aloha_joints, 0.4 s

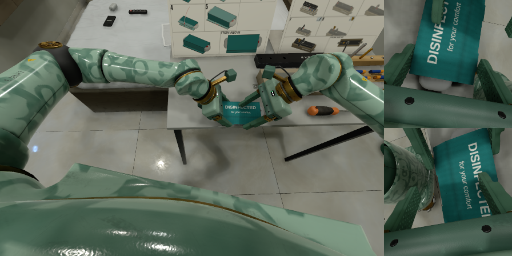R joints 66 47 -64 110 -111 88 -72, 439 -113 44, -16 55 -82, 98 19 -7, 80. L joints 82 27 -94 109 -128 51 -8, 450 -56 21, 11 -64 -76, -98 -18 0, 84. Torso joints 242. Base. Camera 167 12 453, 42 8 -91, 20 -98 0
[1.437, 0.468, -1.633, 1.901, -2.232, 0.897, -0.140, 0.77, 1.158, 0.822, -1.120, 1.919, -1.935, 1.532, -1.251, 0.72, 0.242, 0.000, 0.000, 0.000]

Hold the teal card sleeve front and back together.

[1.440, 0.468, -1.632, 1.894, -2.224, 0.896, -0.150, 0.67, 1.166, 0.818, -1.124, 1.916, -1.934, 1.546, -1.246, 0.73, 0.242, 0.000, 0.000, 0.000]
